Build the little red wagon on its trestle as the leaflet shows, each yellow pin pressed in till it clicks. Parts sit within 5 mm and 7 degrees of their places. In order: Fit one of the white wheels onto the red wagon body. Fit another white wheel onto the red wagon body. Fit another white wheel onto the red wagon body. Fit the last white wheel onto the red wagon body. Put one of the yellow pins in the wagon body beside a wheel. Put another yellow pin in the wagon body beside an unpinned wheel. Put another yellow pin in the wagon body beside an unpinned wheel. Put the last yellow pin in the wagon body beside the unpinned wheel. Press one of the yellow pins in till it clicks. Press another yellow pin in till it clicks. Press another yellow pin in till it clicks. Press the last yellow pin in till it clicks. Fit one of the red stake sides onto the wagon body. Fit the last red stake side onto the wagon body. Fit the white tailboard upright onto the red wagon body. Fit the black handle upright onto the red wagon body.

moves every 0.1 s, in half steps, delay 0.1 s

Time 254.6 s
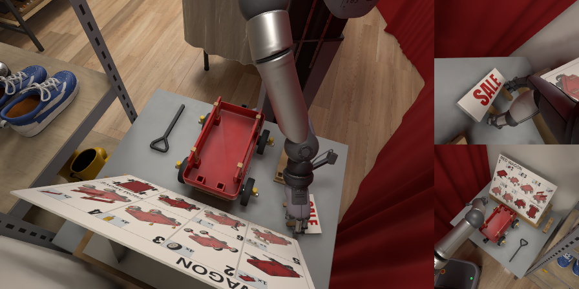C559 R547662289502600502500502400064t512501605i521577606m505577605r492537547e520566358

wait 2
R501492502t500497500i500503500m500503500r500499504
R501484502r500497505
R501470502500502500500i499502500r500498506
R502460501500506500500t500504500i499496500m500496500r500499505
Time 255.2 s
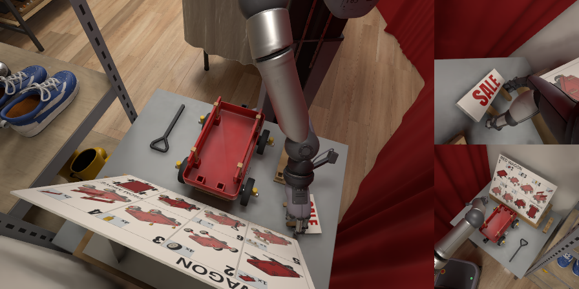C559 R547661289502600502500502400071t512498605i521581606m505581605r492534551e520565359

R504460501500514500500
R506468502499524502500t500504500i500496500m500496500r500500502e497488503
R510480503499534502500t500503500i500499500e504494499
R510488501499542502500t500510500i500496500m500495499r500500499e512502493
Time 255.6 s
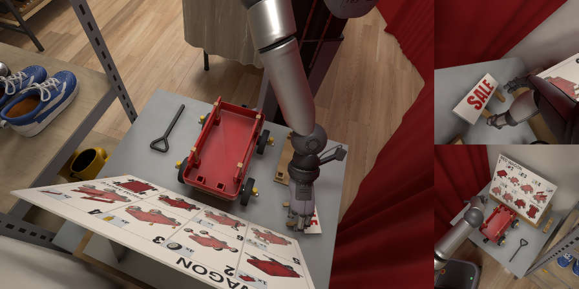C559 R547655289502600502491502400062t513502605i520576606m505577605r492534555e519561359

R512492501500546500500t500503500i500499500m500498500r500499500
R512494501500548500500t500498500m500501500r500500501
R512494503499548502500m500502500r500500501
R512494503499548502500
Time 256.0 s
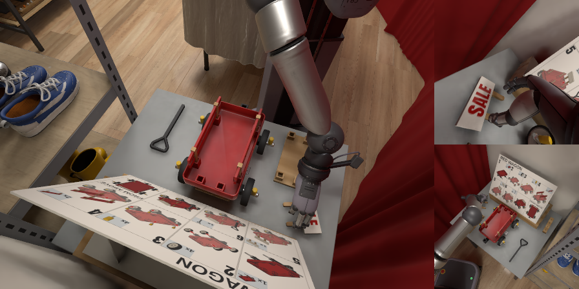C559 R549654289502600501465502406057t512505605i520575606m505575605r492534556e522561358

R512492501499548502500
R512494501499548502500
R512494503499548502500
R513494504499548502500
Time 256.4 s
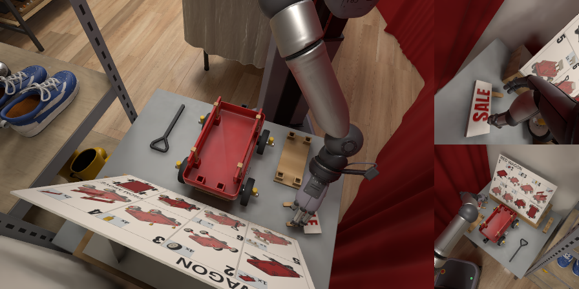C559 R550653289502600500440501420059t512503605i520575606m505576605r492534556e528562356

R513494504500548500500
R514494502500546500500
R512494501500548500500
R512494503499548502500
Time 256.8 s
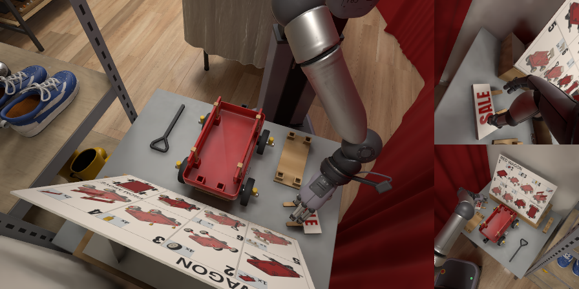C559 R553653289502600500420501440060t512503605i520575606m505576605r492534556e534564353

R512494503499548502500
R512494503499548502500
R512494501499548502500
R512494501499546502500
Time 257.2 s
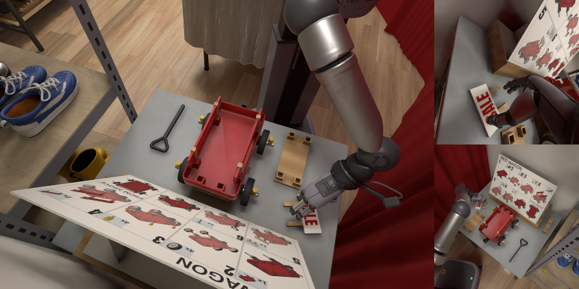C559 R554652289501600499407500464060t512503605i520575606m505576605r492534556e540567352

R513494504500544500500
R512496503500542500500
R510496503500534500500
R508496502499524502500
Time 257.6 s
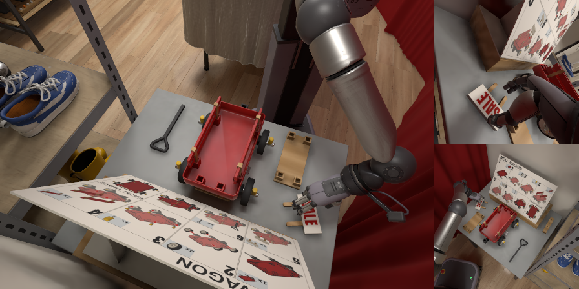C559 R556651289500600499401500490060t512503605i520575606m505576605r492534556e546571351

R503496503499514502500
hold
hold
hold
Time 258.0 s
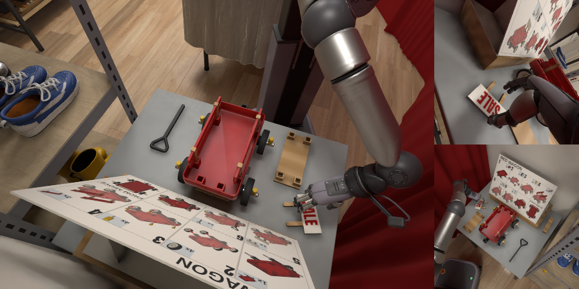C559 R556651289500600499400500498060t512503605i520575606m505576605r492534556e549573350

hold
R500506500t500504500i500496500m500495500
R500516500
R501530502
R501540502500502500500t500504500m500498500r500500499
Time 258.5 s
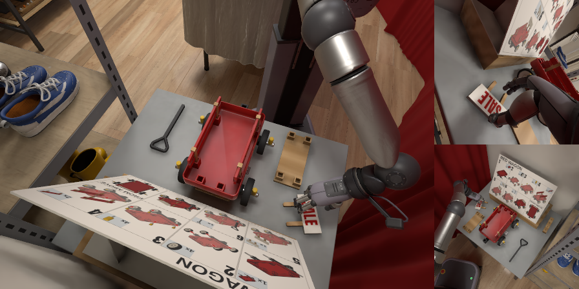C559 R556653289500600499400500498053t513506605i520572606m505571605r492534556e550574350

R501544502t500501500m501500500r500500499
R502540501t500505500i500497500m500497500
R501530502t500499500i500499500m500501500r500500501
R501522502t500499500m500501500r500500501
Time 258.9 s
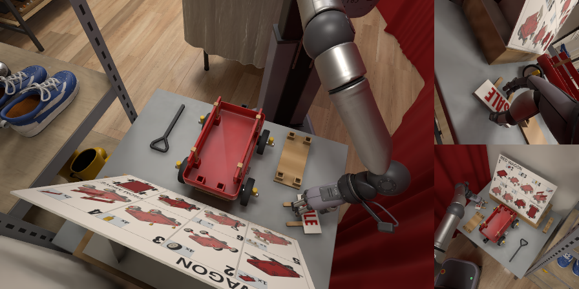C559 R556660289500600500400500499047t513510605i520570606m505569605r492534555e552580351

Ri500501500
hold
hold
Rt500503500i500496500m500496500
Rt500506500i500493500m500492500
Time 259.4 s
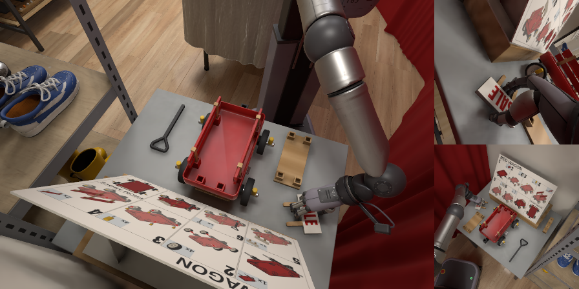C559 R556662289500600499400500499050t512508605i520570606m505571605r492534556e553583351

Ri500498500m500498500r500500499
Rt500502500i500498500m500498500r500500499
hold
Rt501508499i500494499m500495499
Rt501516497i499491498m500492498r500500498
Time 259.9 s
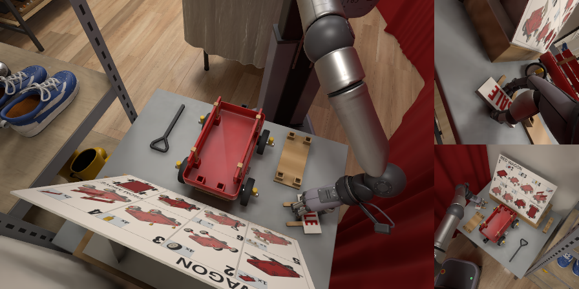C559 R556662289500600499400500499041t513512605i520565606m505566605r492534555e553583351

Rt501520495i499490498m500490497
Rt501519496m499491498r500500498
Rt501520496i499489499m499490498r500500498
Rr500500498
Ri499489498r500500498
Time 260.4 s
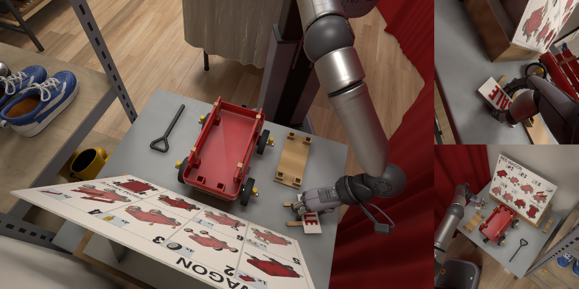C559 R556662289500600499400500499037t512514604i520564605m505564605r492534552e553583351

hold
Rr500500498
hold
R501496502
R501490502t502521495r500501498
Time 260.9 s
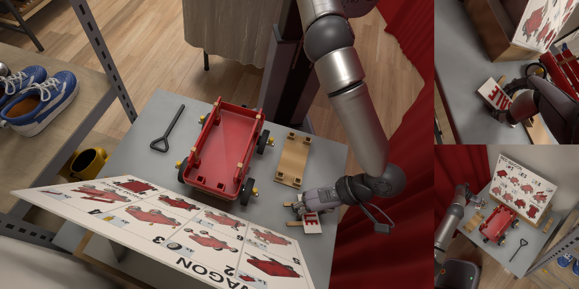C559 R556662289500600499400500499037t512514605i519563605m505564605r492534550e553583351

R499480502498500499500
R497468503497502497500
R488456505491508493500
R479444509486514490500r500501499
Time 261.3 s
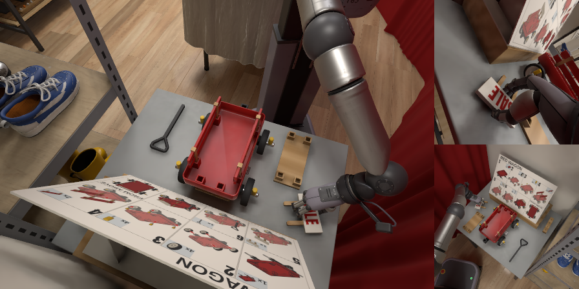C559 R556660289500600499400500499037t512514604i519563605m505564605r492535548e552580351

R468436512479522486500
R461430514474528482500
R456428517471530479500
R454430516471532477500
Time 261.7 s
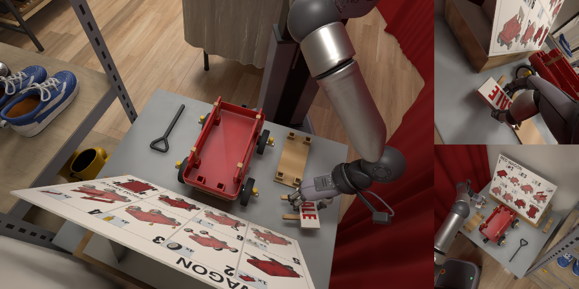C559 R551650290507599488401508510037t512514604i519563605m505564605r492536547e540569351

R454430516471532477500
R456430517469532477500
R456430517469532479500
R456432517469532479500
